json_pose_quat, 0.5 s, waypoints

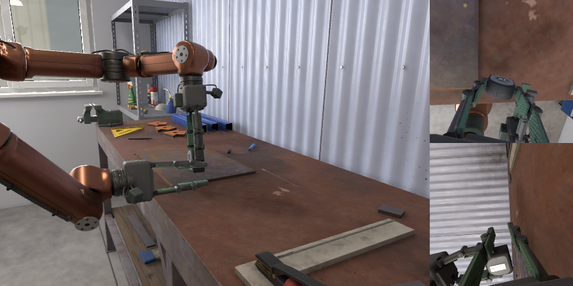R 666 314 987, 78 63 -1, 12 -17 -98, 34. L 626 395 1020, 11 -16 -98, 57 -80 20, 69. Camera 950 -401 1252, -31 92 -23, 95 32 0
{"right": {"position": [0.666, 0.314, 0.987], "rotation": [0.599, -0.671, 0.240, -0.366], "gripper": 0.034}, "left": {"position": [0.626, 0.395, 1.020], "rotation": [0.095, 0.948, 0.301, 0.029], "gripper": 0.069}}

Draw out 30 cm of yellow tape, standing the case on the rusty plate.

{"right": {"position": [0.650, 0.337, 0.987], "rotation": [0.602, -0.668, 0.243, -0.364], "gripper": 0.013}, "left": {"gripper": 0.061}}
